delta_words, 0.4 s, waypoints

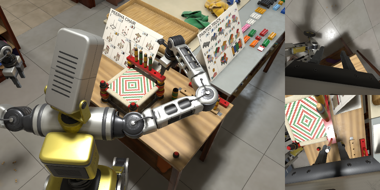R 116 935 902, -16 98 14, 66 0 75, 34. L -609 957 850, 1 100 0, 1 0 100, 54. Base. Camera 1899, 0 78 62, 100 0 0

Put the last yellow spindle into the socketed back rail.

R right 145 down 40 near 70 tipnear 4 ccw 1 tipright 4 L right 0 B500500500
